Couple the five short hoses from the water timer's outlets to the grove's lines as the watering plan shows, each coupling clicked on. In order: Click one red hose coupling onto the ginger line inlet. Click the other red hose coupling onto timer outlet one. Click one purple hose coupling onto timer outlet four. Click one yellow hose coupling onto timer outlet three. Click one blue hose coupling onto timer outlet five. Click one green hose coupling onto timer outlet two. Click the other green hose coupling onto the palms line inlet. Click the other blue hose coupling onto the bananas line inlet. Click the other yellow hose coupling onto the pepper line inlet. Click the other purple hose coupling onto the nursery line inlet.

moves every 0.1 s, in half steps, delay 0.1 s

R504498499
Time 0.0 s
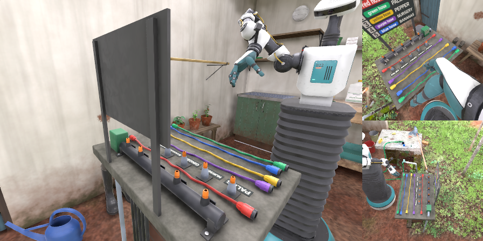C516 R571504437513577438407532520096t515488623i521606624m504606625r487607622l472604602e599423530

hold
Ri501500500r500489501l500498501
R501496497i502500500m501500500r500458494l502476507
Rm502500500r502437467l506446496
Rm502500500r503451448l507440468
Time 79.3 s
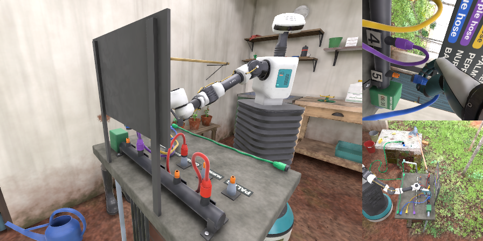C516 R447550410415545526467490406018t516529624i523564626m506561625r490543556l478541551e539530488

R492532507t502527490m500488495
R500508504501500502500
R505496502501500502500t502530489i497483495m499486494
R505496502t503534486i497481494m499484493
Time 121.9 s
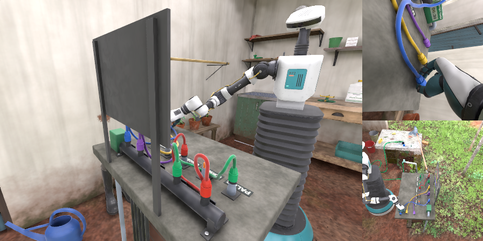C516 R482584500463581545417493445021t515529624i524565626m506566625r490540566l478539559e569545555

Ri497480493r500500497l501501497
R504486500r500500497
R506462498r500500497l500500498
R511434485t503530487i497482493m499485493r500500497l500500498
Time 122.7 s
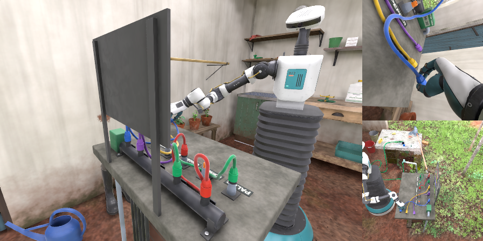C516 R485570496463581545417493445019t515530624i525563625m506565625r490540558l479540553e565538556

Rt502524492i497487496r499501499l500501499
hold
R502492495498502501500
R504476477485506499500r500502499
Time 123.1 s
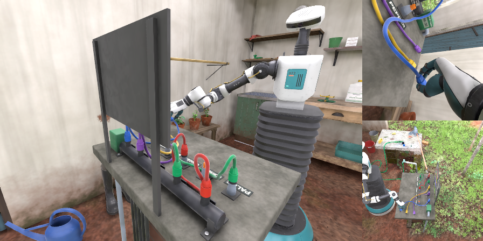C516 R485569495464581545417493445019t515530624i524563626m507565625r490542557l478542551e565538555

R504462458471510496500
R502452448464512494500
R502452444463514492500
R503452445463514492500
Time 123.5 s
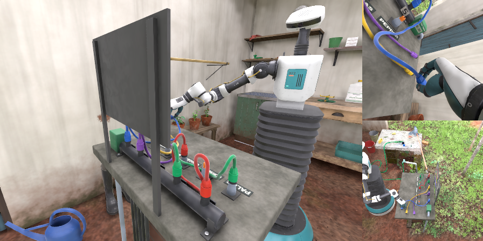C516 R485563488468589533413486452019t515530624i524563626m507565625r490543556l478542551e563538552

R503454445464514494500
R503458445462514495500
R504464443462514495500
R502468444464512494500
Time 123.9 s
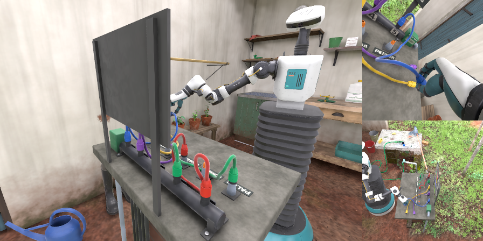C516 R486555476475596511408480466019t515530624i524563626m507565625r490543556l478542551e561541543

R504472443464512494500t503524491m499488495
R504478443464514494500
R505484440462514495500
R505488438462514495500
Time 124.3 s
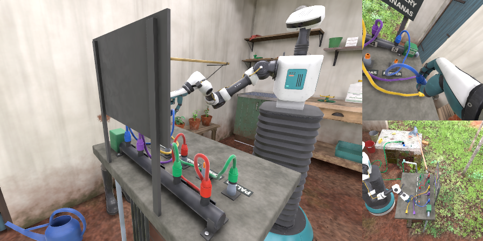C516 R487550463479597488405477480019t515530624i524563626m506565625r490543556l478542551e562546533

R505492438464514494500
R505496438464514494500
R505500438462514495500
R507504438462514495500
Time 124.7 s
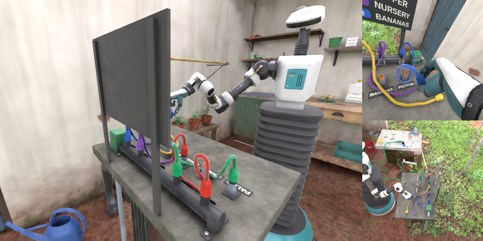C516 R487549449481592465402479496019t515530624i524564626m506565625r490543556l478542551e565551522

R506504436464512494500
R506506436464512494500
R506506436462514495500
R506510436462514495500t503525491i497485495m499487494
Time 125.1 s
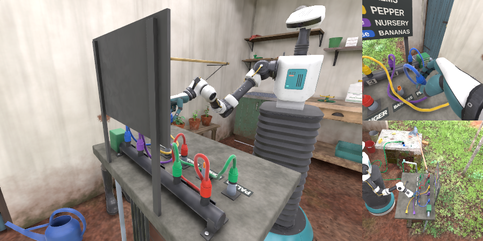C516 R488550435481580443402484510019t515530624i524564626m506565625r490543556l478542551e570555512

R506514436464514494500t503523492i497486495m500488495
R502524444468512495500
R499534451475510496500m500488495
R495542459480506499500t503525491i498485495m499487495
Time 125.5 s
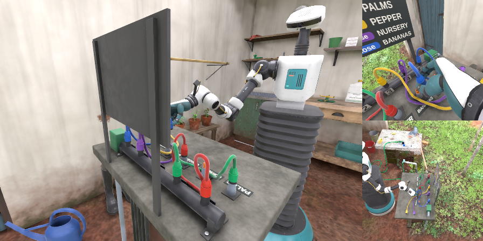C516 R488553422478565427403493523019t516530624i524564626m506565625r490543556l478542551e576558502

R496544467485504499500t502524492i498486495m499488495
R498528484491504499500t502525491i498485495
R502508495t502524491i498486495
R503496501
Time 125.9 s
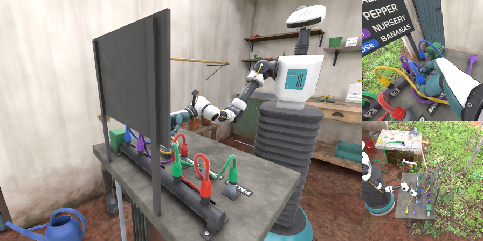C516 R487562414476557421404497527019t516530624i524563626m506564625r490543556l478542551e580559497

hold
hold
R501504502502500499500
R501512504504500499500
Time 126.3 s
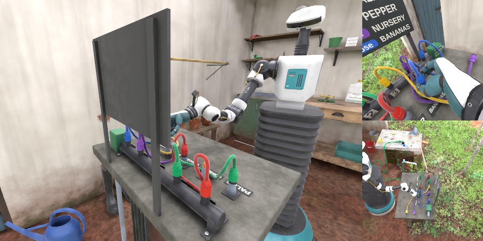C516 R487562414476557421404497527019t516530624i524563625m506565625r490543556l478542551e580559497

R501516504504500499500
R503516501
R503516501t501523492
R504516500
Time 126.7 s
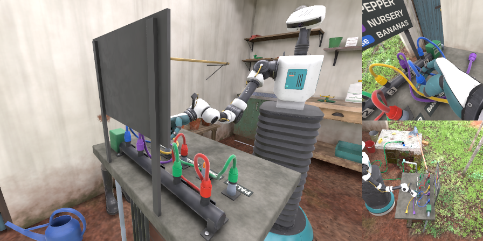C516 R486565415476558422404497527019t516530624i524563625m506564624r490543556l478542551e580560497

R503516501t501527489i497485494m500487494
Rt501530487i496483493m500485493
Rt502533486i496481493m500484493
Rt501533486
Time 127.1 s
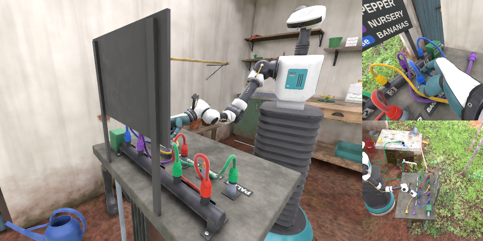C516 R486566415476558422404496527019t517530624i524564625m507564624r490543556l478542551e581560497

hold
hold
R504488500500500500500
R506474504499500503500
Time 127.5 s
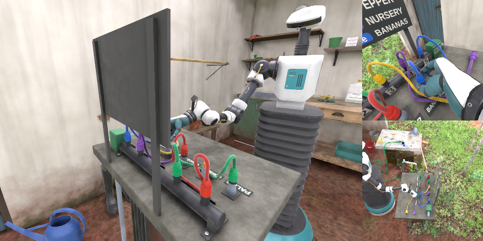C516 R486568415476558422404497527019t516530624i524563625m507565625r490543556l478542551e581560497

R503464503t502530488i497483494m498485493
R503468503t502523492i497487496m498488495l500500499
R503478501
R503490501
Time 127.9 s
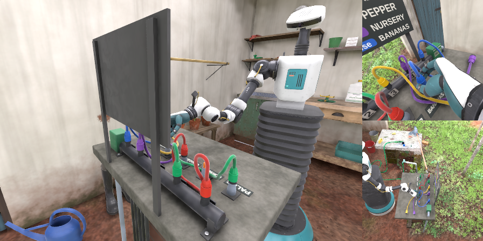C516 R486562415476558422404496527019t515530624i524563625m506565625r490543556l478542551e580560497

Rm500488494
hold
hold
R504504499498500501500
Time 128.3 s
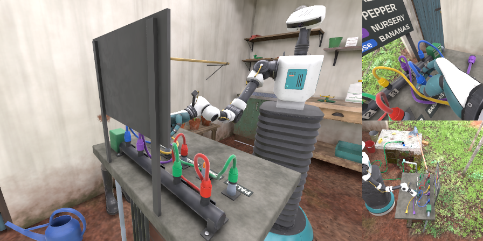C516 R486562415476558422404496527019t515529624i523563626m505564624r490543556l478542550e580559497

R505512496496500501500
R505516496
R504514499
R503514501
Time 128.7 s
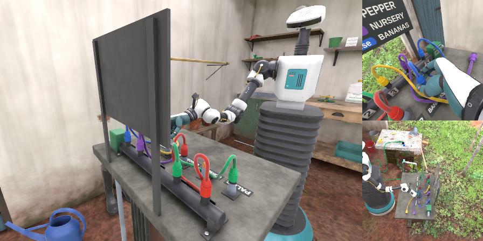C516 R486565415475556421404496527019t515529624i523563626m505564624r490543556l478542550e581560498

R503514501
R503514501t502527490i498485495m500487495
Rt502531488i498483494m500486494
R504502499t504533486i497482493m500483492
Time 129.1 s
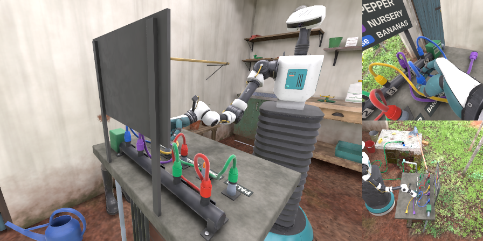C516 R486567415475556421404496527019t515530624i524563626m506565624r490543556l478542550e581560498

R504500500500500500500
hold
hold
R505510502501500504500
R508522504503500507500
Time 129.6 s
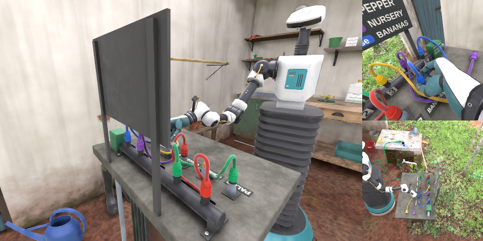C516 R486567414475556421404495527019t515530624i523563625m507565624r490543556l478542550e581561498

R508532505503500509500
R508536504506500511500
R508544505507500512500
R510550505506500511500t502533485m498484494
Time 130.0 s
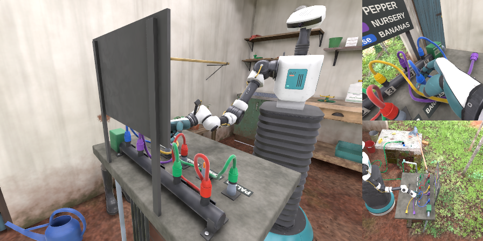C516 R487569415471554421405487527019t518531624i524565626m507565624r490543556l478542550e583562499

R508548504506500504500
hold
hold
R503526503504502488500
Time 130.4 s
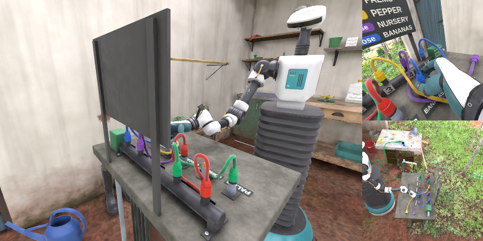C516 R487571415467552421406479526018t520533623i524567626m505566625r490543556l478542550e584563499

R503510501503502484500
R502496499502502482500
R502486499500502483500
R504486499
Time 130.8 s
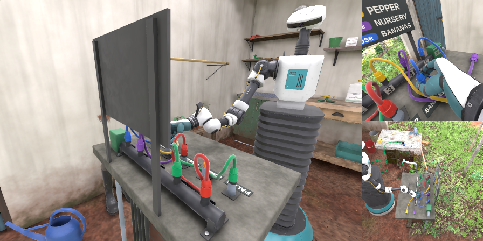C516 R487570415470555422405485526018t518533623i524566626m505566625r490543556l478542550e584562499

R504488500498500494500
hold
Rt505532485i498481493m501483492
hold
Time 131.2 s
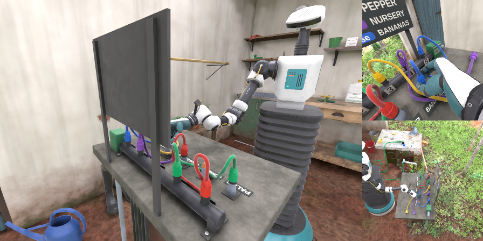C516 R487570415472556422404490527018t516532624i523565626m505566625r490543556l478542550e583562498

R505492502t502517494i499490497m500491496
R505496502t499500500i499500500m499500500
R505498502t499498500i499502500m499502500
Rt500496500i499504500m500503500
Rt499491500i499505500m500506500r500499502l500499501
Ri500504499m501506499r500498505l501498505
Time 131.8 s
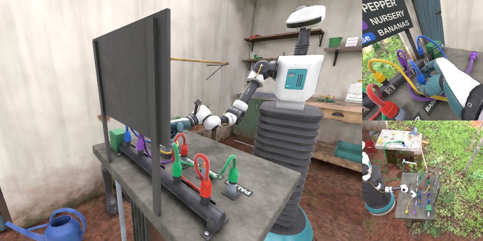C516 R487570415472556422404490527025t516530624i523569626m504570626r490543556l478542550e583562499

Rm501502500r500499504l501499504
Ri501499499m501498500r500498506l501498504
Rm501497500l500499504
Rr500499504l500499504
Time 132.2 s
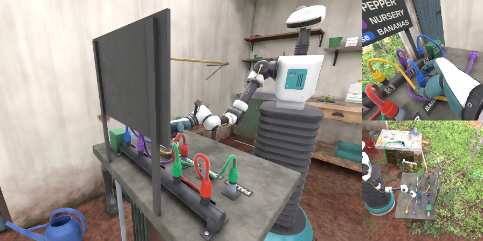C516 R487570415472556422404490527036t515522624i523573625m506573625r490541561l478540555e583562499

Rl500501503
Rr500500502l501500502
hold
hold
R509490518t500496500i500504500m500504500
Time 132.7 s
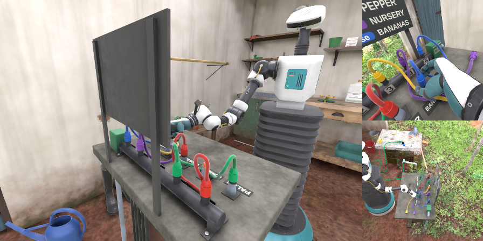C516 R487570415472556422404490527035t515522624i524572625m506572625r490540566l479539560e583562499

R517480539501500502500t500494500i500506500m500506500
R520462565505498502500
R519446580512496504500
R510440573523490504500
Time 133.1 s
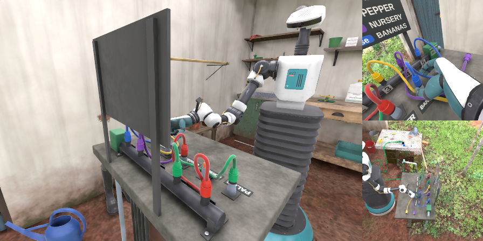C516 R489567422472557422404489527045t515517624i524577625m506577625r490540566l479539560e583564507

R499444556532486505500
R490448542537484508500
R487450539538486509500
R487458539537486508500
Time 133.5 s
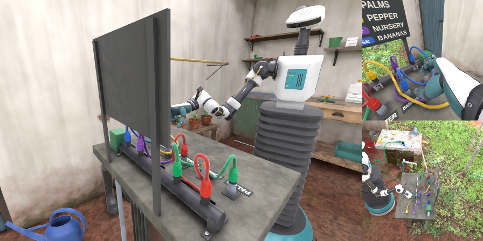C516 R489557435475570433403481516046t515516624i524578625m506578625r490540566l479539560e575560519

R488468541537486508500
R488480541537486508500
R489486538537486508500
R488492536537484508500
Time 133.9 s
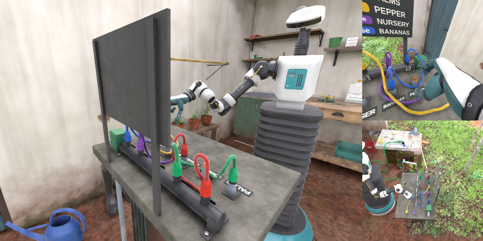C516 R486551444477584451404473500046t515516624i524578625m506578625r490540566l479539560e568554524

R488496536535486508500
R488502536535486508500
R490508536537486508500
R490512536537486508500
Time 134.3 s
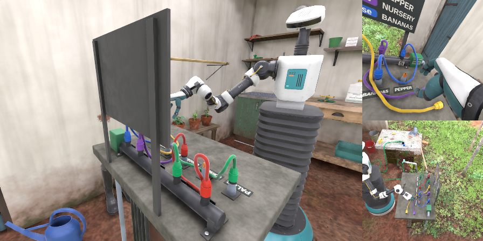C516 R483551452476593471406470482046t515516624i524578625m506578625r490540566l479539560e564550527

R490514536537486508500
R490516536535486508500
R490516536535486508500
R490518536537486508500
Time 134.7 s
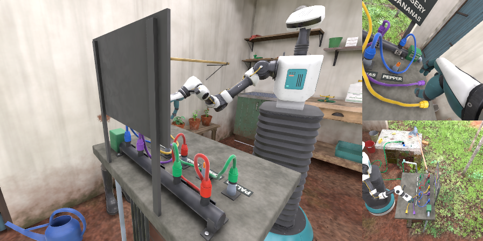C516 R480555461472596493411472465046t515516624i524578625m506578625r490540566l479539560e563548529

R491522538537486508500
R491524538535486508500
R489526540537486508500
R488530543537486508500
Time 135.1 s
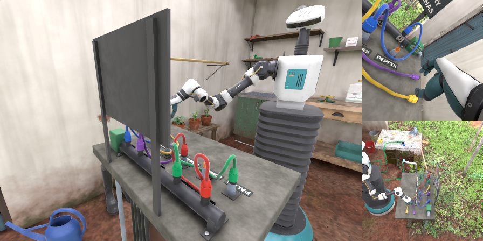C516 R477560469467593515416478450046t515516624i524578625m506578625r490540566l479539560e564548531

R487538545535486508500
R487546550535486508500
R487548550534486506500
R493532533523490504500
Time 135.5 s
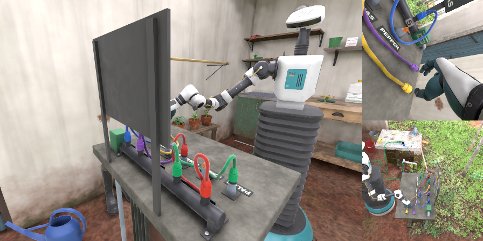C516 R474568479459585534423488437046t515516624i524578625m506578625r490540566l479539560e565549534

hold
hold
hold
hold
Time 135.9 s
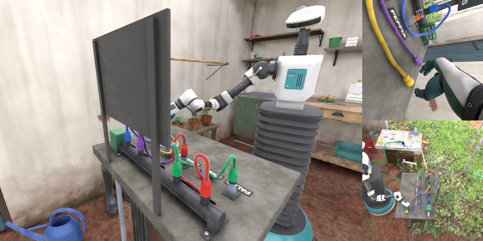C516 R472573484456580541426494433046t515516624i524578625m506578625r490540566l479539560e566550536

hold
hold
R502498499
hold
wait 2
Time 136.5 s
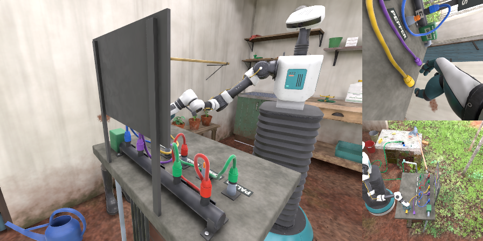C516 R472573483456580541426493433046t515516624i524578625m506578625r490540566l479539560e566550536

R503520501497502499500t500504500i500499500m500498500
R501544502496502500500t501514499i499494500m500494499r500500498l500501498
R501556504497502499500t500505500i500498500m500498500r500500499l500500499
R503544501t501514497i499493499m500493498r500500498l500500498
R504526500t499499500i500499500m500499500r500500501l500500501
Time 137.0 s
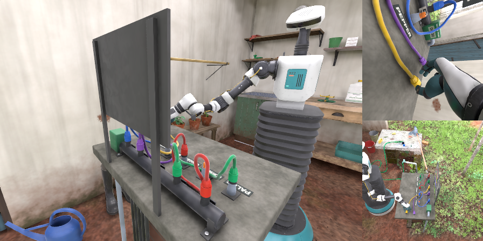C516 R472580484457581540425493434034t516525624i523574625m506574625r490540565l479539559e569553535

Rt500509498i500495499m500495499r500500499l500500499
R503496503t501517495i499491498m500491498r500500497l501501498
R505496502t503529489i499484496m499485495
Rt502518494i499490498m499489497r500500497l501501498
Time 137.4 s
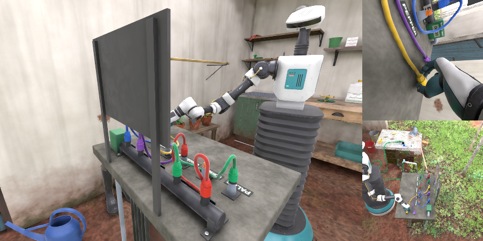C516 R472584484457581540425493434022t516532622i523569624m506569624r490540563l479539558e570554534

Rt501516495m500489497r500500497l500500498
R504482499i499491498l500500498
R506458498t500518494i499490498m500488496r500501497l500500498
R513434489m500488496l500501498
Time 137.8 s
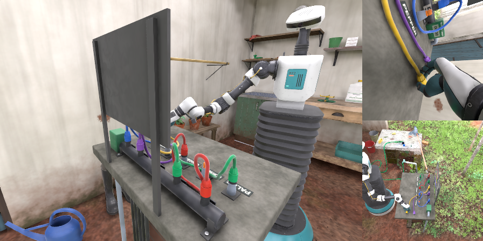C516 R473583484457581540425493434019t517533623i523567624m506568624r490540560l479540555e570554535

R524418474
R527432471t500519493r500501498l500501498
R517462483
Rt500521492
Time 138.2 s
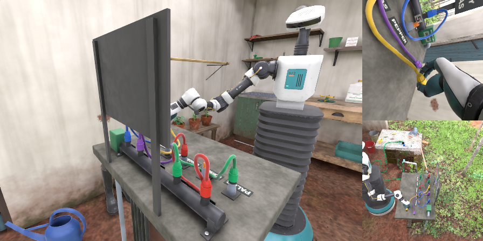C516 R476570480457581539425493434019t516533623i524566625m506567625r490541557l478541552e567551534

Rr499501499
Ri498490497
R502494499498502501500m500488495r500501499
R500480489487508499500
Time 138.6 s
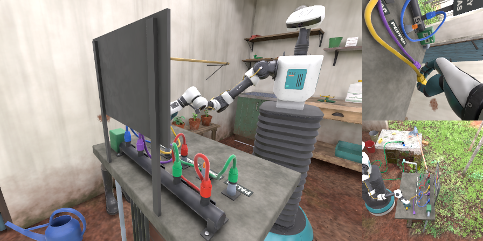C516 R477569479457581540425493434019t516533623i524566625m506568625r490542556l478541551e567551533

R499464481473514497500
R499454475465516498500
R499456475464516496500
R497456475464518496500
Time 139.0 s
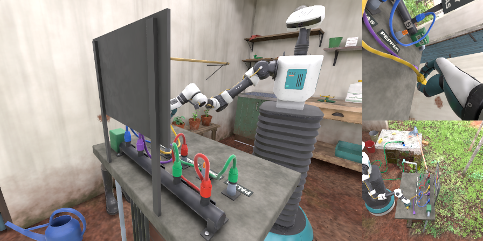C516 R476564476461587530420484442019t516533623i523566624m506567625r490543556l478541551e565550532

R497456475466518496500
R499460475467518497500
R499462475465518498500
R499468475465518498500
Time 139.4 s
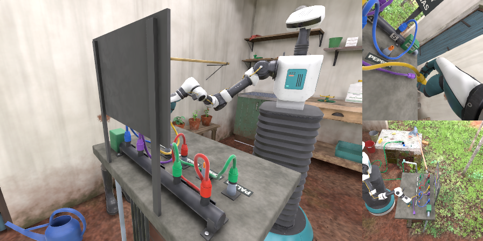C516 R476556470467593512413474458019t516533623i523566624m506567625r490543556l478541551e563547530

R498470473464518496500
R500478472466516496500
R500482472467516497500
R499486475467518497500
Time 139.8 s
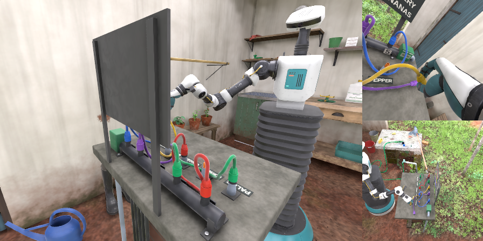C516 R475551463470595492408469476019t516533623i523566624m506567625r490543556l478541551e562547527

R498488473465518498500
R500490472465518498500
R500494472464518496500
R500498470464518496500
